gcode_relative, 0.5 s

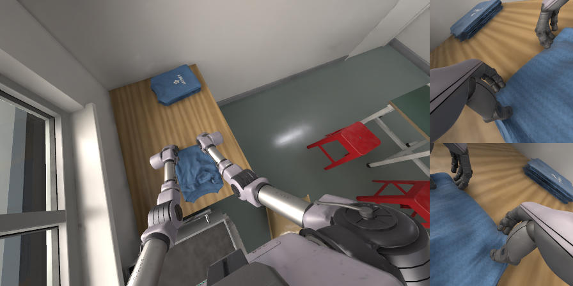R 552 -92 20, -14 12 -98, 96 26 -10, 41, tips 15 18 124, 23 74 125, 5 75 125, -13 76 122, -34 76 110. L 565 87 21, -14 -10 -99, -94 31 10, 42, tips 15 -18 124, 23 -75 125, 5 -75 125, -13 -76 122, -34 -76 109. Base. Camera 211 -24 936, 33 -16 -93, -43 -90 0

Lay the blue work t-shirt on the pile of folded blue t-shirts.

T1 G91 G1 X-0.7 Y0.3 Z-1.3 A0.0 B0.0 C0.0 S42.0
T1 M100 (thumb) -0.2 0.5 1.2
T1 M100 (index) -0.2 1.1 -0.2
T2 G91 G1 X-0.5 Y0.4 Z-2.6 A0.0 B0.0 C0.0 S42.5
T2 M100 (thumb) -0.1 -0.4 1.2
T2 M100 (middle) 0.0 -1.2 0.1
